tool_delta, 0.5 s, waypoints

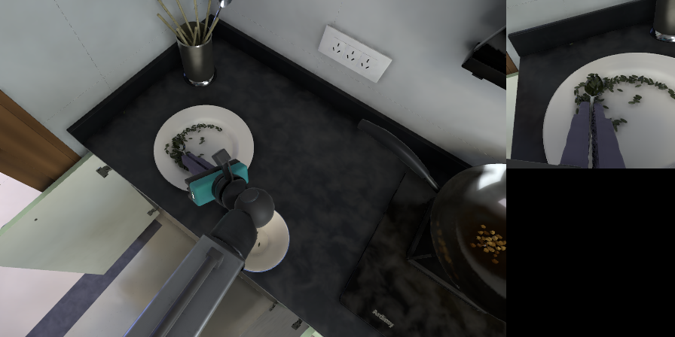R -122 623 292, -58 55 61, 81 27 53, 5. Camera 676, 6 91 40, 100 -7 0

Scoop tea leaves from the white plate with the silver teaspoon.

R510502489495504491495
